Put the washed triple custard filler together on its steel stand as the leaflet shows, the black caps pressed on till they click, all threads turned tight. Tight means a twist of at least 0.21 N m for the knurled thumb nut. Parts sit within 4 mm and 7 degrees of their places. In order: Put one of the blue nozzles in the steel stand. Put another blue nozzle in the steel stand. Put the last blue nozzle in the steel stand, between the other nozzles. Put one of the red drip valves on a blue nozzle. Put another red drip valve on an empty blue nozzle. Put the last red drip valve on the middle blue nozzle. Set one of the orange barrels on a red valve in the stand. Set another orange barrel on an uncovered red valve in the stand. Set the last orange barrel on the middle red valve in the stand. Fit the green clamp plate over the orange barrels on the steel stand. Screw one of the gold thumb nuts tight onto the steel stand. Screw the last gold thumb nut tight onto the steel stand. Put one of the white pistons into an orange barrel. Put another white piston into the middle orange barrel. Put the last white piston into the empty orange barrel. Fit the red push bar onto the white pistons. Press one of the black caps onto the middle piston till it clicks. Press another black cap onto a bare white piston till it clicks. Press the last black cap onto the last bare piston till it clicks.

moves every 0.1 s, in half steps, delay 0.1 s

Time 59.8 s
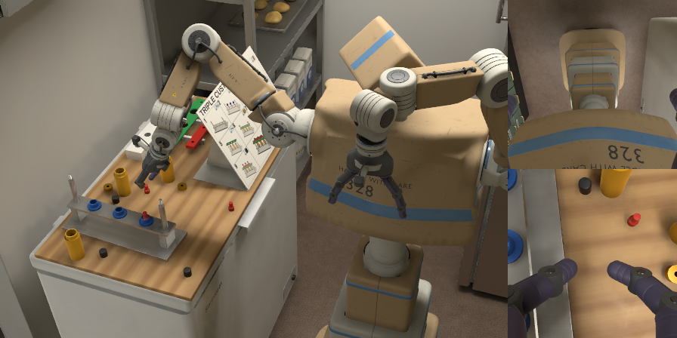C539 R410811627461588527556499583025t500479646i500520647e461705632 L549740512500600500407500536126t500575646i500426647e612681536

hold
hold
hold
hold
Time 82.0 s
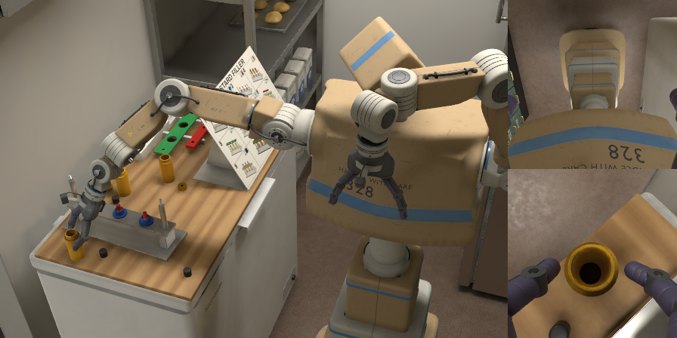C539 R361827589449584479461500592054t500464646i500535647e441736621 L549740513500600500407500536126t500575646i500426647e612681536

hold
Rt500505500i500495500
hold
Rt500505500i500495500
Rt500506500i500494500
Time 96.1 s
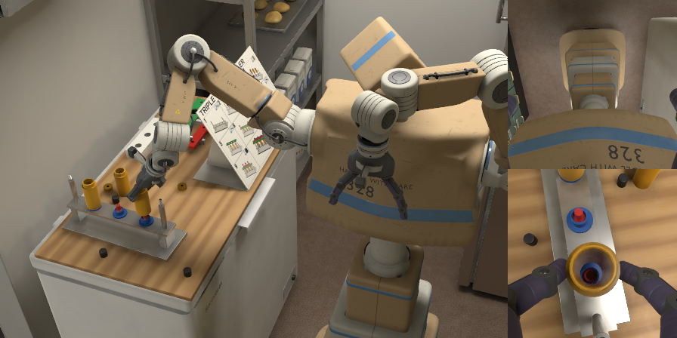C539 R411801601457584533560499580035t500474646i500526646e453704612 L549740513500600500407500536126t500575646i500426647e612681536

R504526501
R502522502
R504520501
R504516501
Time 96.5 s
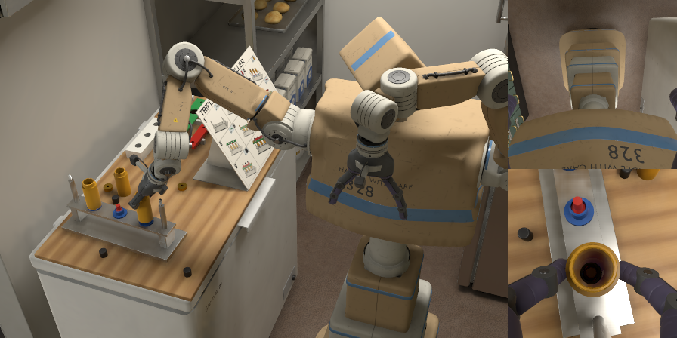C539 R411807601457584533560499580035t500474646i500526646e450708611 L549740513500600500407500536126t500575646i500426647e612681536

R504508501
hold
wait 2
Rt500507498i500490497
Rt500499500i500499500
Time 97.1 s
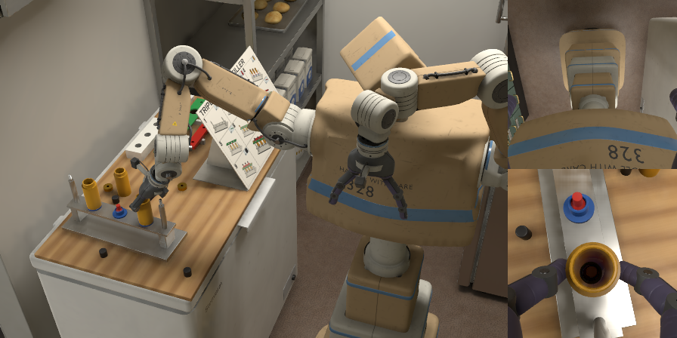C539 R411808600457584533560499580037t500473646i500527646e449709611 L549740513500600500407500536126t500575646i500426647e612681536

Rt500498500i500502500
Rt500496500i500504500
Rt500494500i500506500
Rt500494500i500506500
Rt500497500i500504500
Ri500501500
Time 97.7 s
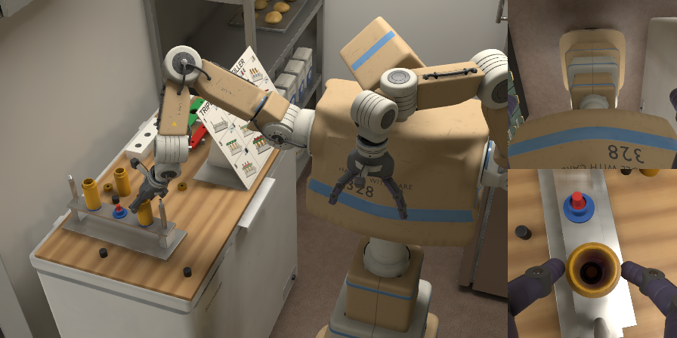C539 R411808600457584533560499580049t500467646i500532646e449709611 L549740513500600500407500536126t500575646i500426647e612681536

hold
hold
R504478501t500497500i500502500
R503456503
R503434503
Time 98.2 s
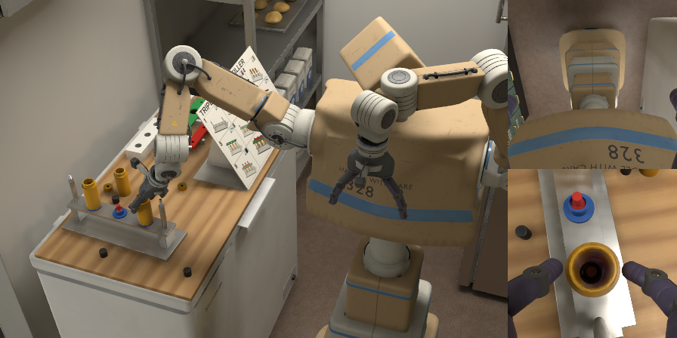C539 R411806600457584533560499580051t500465646i500533646e451706612 L549740513500600500407500536126t500575646i500426647e612681536

R498428508
R488446526i500501500
R475472552
R461498578
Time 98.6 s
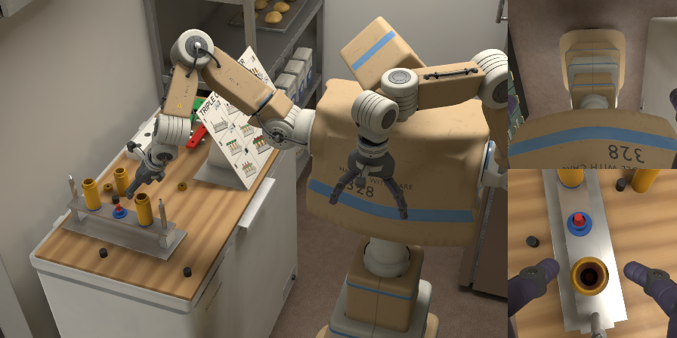C539 R409794604457584533560500580054t500464646i500535646e457700618 L550740513500600500407500536126t500575646i500426647e612681536

R453512594
R454518601
R457520603
R461522606
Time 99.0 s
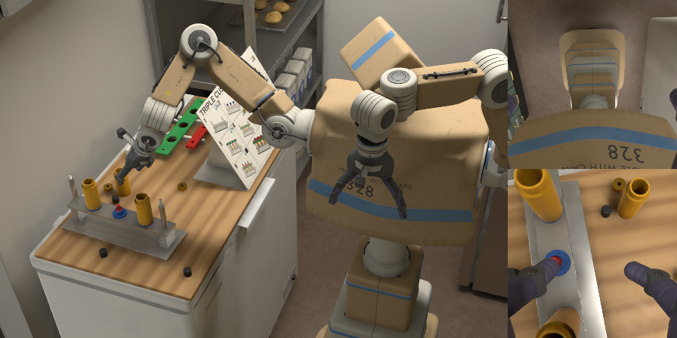C539 R399798623458584533561499580055t500464646i500535646e460704630 L549740513500600500407500536126t500575646i500426647e612681536

R465524607
R471524608
R474524611
R478526612
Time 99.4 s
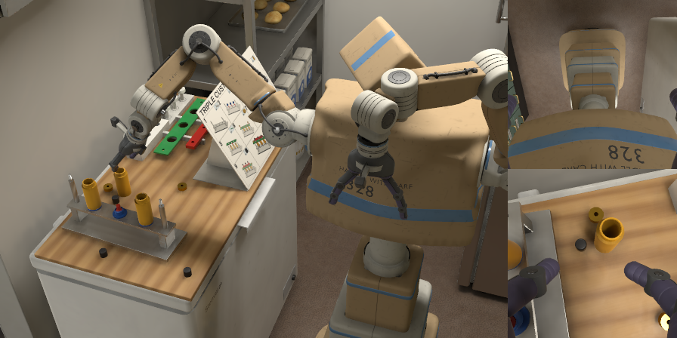C539 R392803645458584533561499580055t500464646i500535646e461709637 L549740513500600500407500536126t500575646i500426647e612681536

R482526611
R488526612
R494524605
R498520585
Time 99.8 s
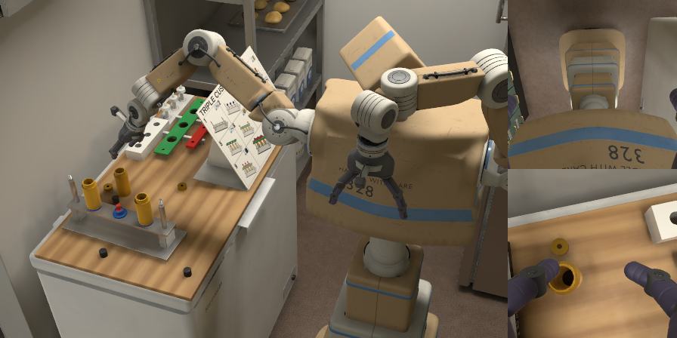C539 R388809668458584533561499580055t500464646i500535646e461715642 L549740513500600500407500536126t500575646i500426647e612681536

R500512557502498502500
R502504529
hold
hold
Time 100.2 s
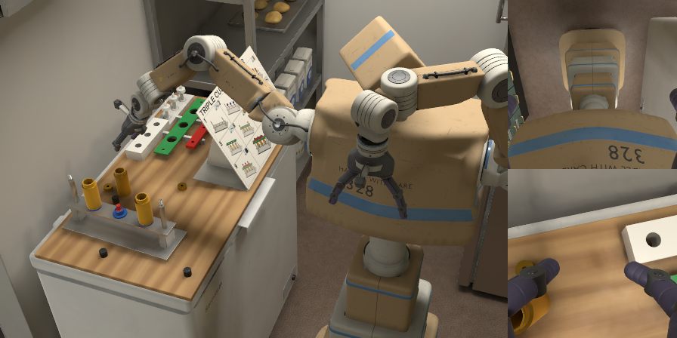C539 R387812679457584533560499580055t500464646i500535646e461718644 L549740513500600500407500536126t500575646i500426647e612681536

hold
R501496488500496502500
R500496471500492502500
R499496449500484500500
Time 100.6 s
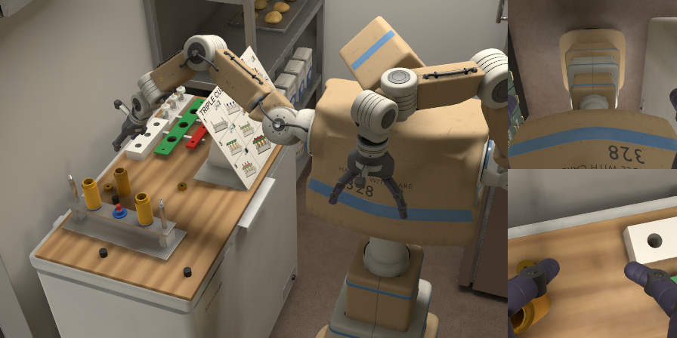C539 R387812676455584532558500582055t500464646i500535646e462717644 L549740513500600500407500536126t500575646i500426647e612681536

R496496432500478500500
R496498421498476500500
R496498423498476500500e499496496
R497496440500480500500
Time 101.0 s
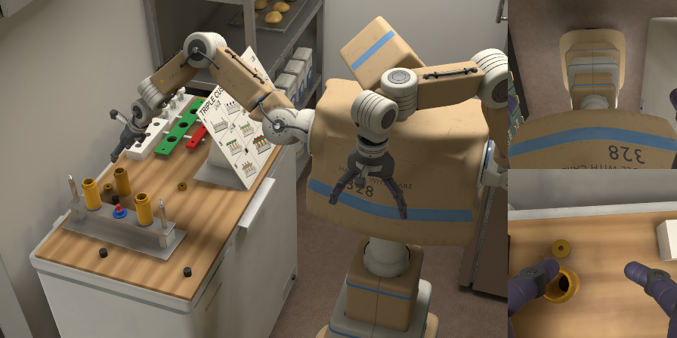C539 R385812660451584524543500590055t500464646i500535646e462715642 L549740513500600500407500536126t500575646i500426647e612681536

R498496461500486502500
R502496482
R503496495
hold
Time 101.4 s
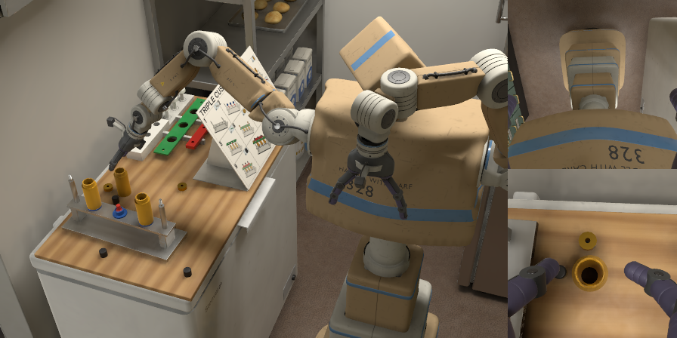C539 R385812655449583521538500593055t500464646i500535646e462714642 L549740513500600500407500536126t500575646i500426647e612681536

hold
R502510500
R502522500
R502534500
R502538500
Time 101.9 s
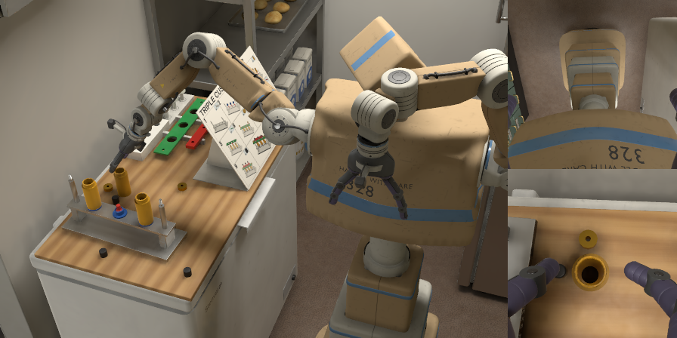C539 R385815655449583521538500593055t500464646i500535646e460717642 L549740513500600500407500536126t500575646i500426647e612681536

R504538501500500500500
R504536501
R504532501
R502524500
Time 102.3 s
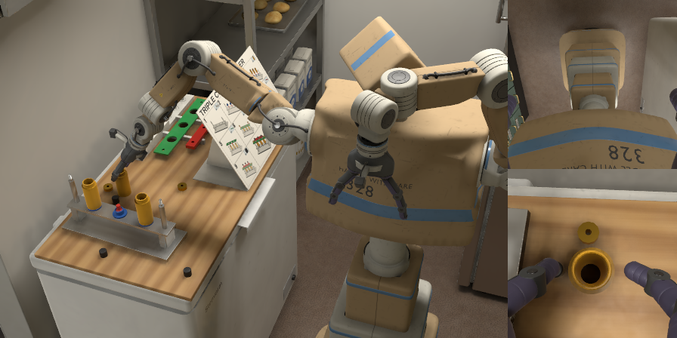C539 R385824655449584521538500593055t500464646i500535646e457722641 L549740513500600500407500536126t500575646i500426647e612681536

R504514501
hold
hold
hold
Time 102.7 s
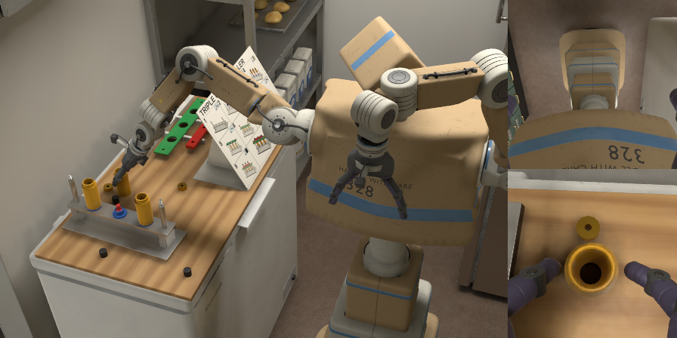C539 R385827655449584521538500593055t500464646i500535646e456724641 L549740513500600500407500536126t500575646i500426647e612681536

Rt500505500i500495500
hold
hold
Rt500505500i500495500
Ri500495500
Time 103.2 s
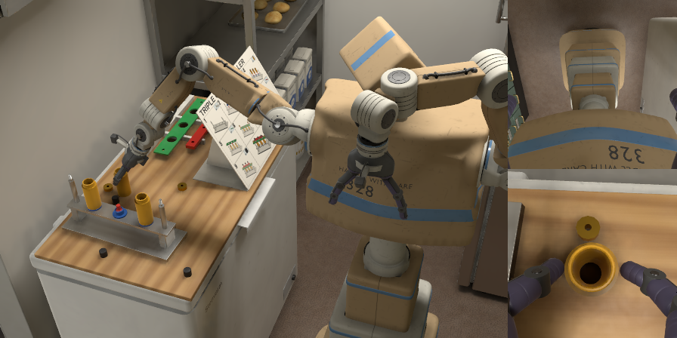C539 R385827655449584521538500593046t500468646i500531646e456724641 L549740513500600500407500536126t500575646i500426647e612681536

Rt500504500i500495500
Rt500504500i500495500
Rt500502500i500497500
Rt500507498i500490497
